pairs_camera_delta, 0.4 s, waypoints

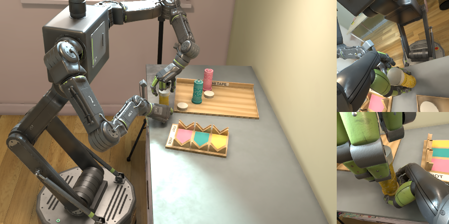R -24 4 1901, 5 19 98, 99 12 -7, 29, tips 16 17 124, 16 77 126, 6 45 63, -10 43 56, -22 42 51. L -20 -93 1842, -5 83 56, 93 -17 33, 62, tips 15 -8 125, 24 -85 125, 6 -85 125, -10 -41 66, -22 -39 60. Base. Camera 1081, 5 -83 -56

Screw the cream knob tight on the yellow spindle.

R: position x=+0 y=+0 z=+0 rotation rx=+0.0 ry=+0.0 rz=+0.0 grip=-15 thumb thumb_x=+3 thumb_y=+30 thumb_z=-8 index index_x=+3 index_y=-29 index_z=-8 middle middle_x=+0 middle_y=+0 middle_z=+0 ring ring_x=+1 ring_y=+0 ring_z=+0 little little_x=+1 little_y=-1 little_z=+1 | L: position x=+0 y=+0 z=-1 rotation rx=+2.3 ry=-37.8 rz=-25.2 grip=-1 thumb thumb_x=+0 thumb_y=+0 thumb_z=+0 index index_x=+0 index_y=+0 index_z=+0 middle middle_x=+0 middle_y=+0 middle_z=+0 ring ring_x=+0 ring_y=+0 ring_z=+0 little little_x=+0 little_y=+0 little_z=-1 | base forward=+0 left=+0 turn_left=+0.0
